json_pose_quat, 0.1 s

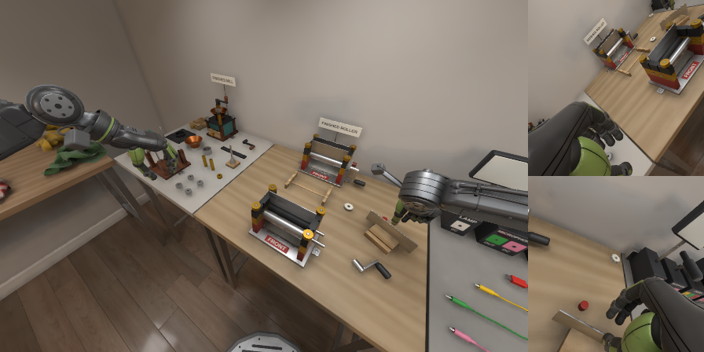R 452 -371 90, 0 -1 -100, 55 -84 1, 17, tips 15 31 124, 24 63 126, 6 63 125, -10 40 66, -21 39 59. L 451 306 232, -1 0 -100, -64 77 0, 30, tips 15 -24 125, 21 -69 126, 4 -69 126, -13 -69 122, -27 -71 109. Base. Camera 106 7 552, 74 6 -67, 8 -100 0
{"right": {"position": [0.452, -0.371, 0.090], "rotation": [0.005, 0.959, 0.285, 0.000], "gripper": 0.017, "thumb": [0.015, 0.031, 0.124], "index": [0.024, 0.063, 0.126], "middle": [0.006, 0.063, 0.125], "ring": [-0.010, 0.040, 0.066], "little": [-0.021, 0.039, 0.059]}, "left": {"position": [0.451, 0.306, 0.232], "rotation": [0.003, 0.341, -0.940, 0.000], "gripper": 0.030, "thumb": [0.015, -0.024, 0.125], "index": [0.021, -0.069, 0.126], "middle": [0.004, -0.069, 0.126], "ring": [-0.013, -0.069, 0.122], "little": [-0.027, -0.071, 0.109]}, "base": [0.000, 0.000, 0.000]}

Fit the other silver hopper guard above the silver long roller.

{"right": {"position": [0.452, -0.371, 0.082], "rotation": [0.001, 0.959, 0.285, 0.001]}, "left": {"index": [0.021, -0.070, 0.126]}}
